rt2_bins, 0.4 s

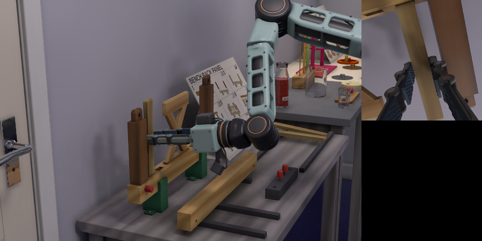R 578 289 966, 98 7 -17, -7 100 0, 27. Base. Camera -190 1494 1419, 48 -83 -28, -87 -50 -2

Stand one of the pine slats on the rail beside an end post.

0 128 129 121 128 128 128 255 128 128 128
